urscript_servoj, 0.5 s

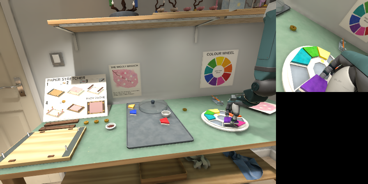R joints 39 51 129 -38 12, 419 -259 54, 10 8 -99, 66 -75 0, 25, tips 15 19 124, 15 74 125, 7 44 67. Torso joints 744. Base. Camera 212 423 406, 79 -53 -31, -57 -82 -6
servoj([0.6747, 0.8871, 2.2593, -0.6663, 0.2172])
rq_move(188)
set_thumb([0.015, 0.019, 0.124])
set_index([0.015, 0.074, 0.125])
set_middle([0.007, 0.044, 0.067])
set_torso([0.744])
set_base([0.000, 0.000, 0.0000])

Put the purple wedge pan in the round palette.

servoj([0.6759, 0.9552, 2.2237, -0.6988, 0.2230])
rq_move(229)
set_thumb([0.015, 0.026, 0.124])
set_index([0.015, 0.068, 0.125])
set_middle([0.007, 0.044, 0.066])
set_base([0.000, 0.000, 0.0003])
